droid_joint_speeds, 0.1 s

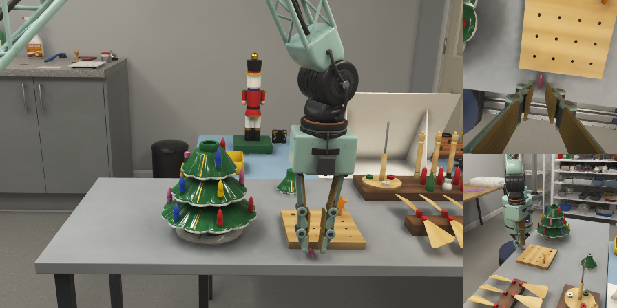R joints 25 40 110 3 30 -63, 694 -303 43, 2 2 -100, 58 -81 -1, 25. Torso joints 16. Base. Camera -134 -677 513, 78 55 -30, 58 -81 1

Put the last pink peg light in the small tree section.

[0.00, 0.09, -0.01, 0.00, -0.07, 0.00, 0.86, 0.000, 0.000, 0.000, 0.00]
